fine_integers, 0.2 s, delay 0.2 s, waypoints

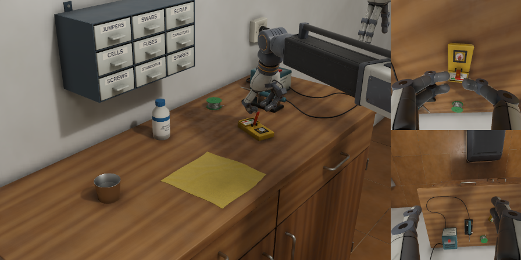R 507 -418 297, 0 0 -100, 0 100 0, 126, tips 0 -75 146, 12 74 147, -12 74 147. L 718 -151 79, 22 -16 -96, 34 94 -8, 20, tips 0 19 130, 12 -18 131, -12 -17 131. Camera -18 998 685, 59 -68 -45, -76 -65 0
50651,-41831,29698,-15,-31397,-11,12610,0,-7488,14559,1152,7362,14674,-1151,7362,14674,71753,-15094,7946,4782,28474,-1820,1989,0,1933,12971,1151,-1788,13103,-1151,-1745,13053

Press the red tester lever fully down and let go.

50651,-41850,29690,-7,-31397,-4,12610,0,-7487,14559,1151,7361,14675,-1152,7360,14675,73665,-16916,6767,4723,28104,-2011,1990,0,1926,12980,1151,-1776,13110,-1152,-1757,13046
